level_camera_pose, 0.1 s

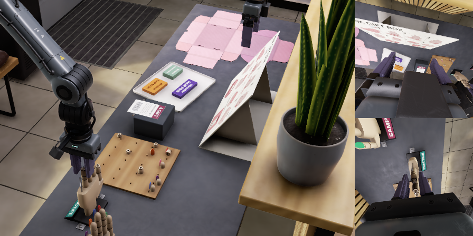R -225 975 965, 0 100 0, -94 0 34, 27. L 253 787 1385, 0 100 0, -35 0 -94, 94. Base. Camera 1163, 2 63 77, 100 -3 0
R444744491500600500406500534027 L563697596500600500465500406094 B500500500

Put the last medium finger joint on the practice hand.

R444742491
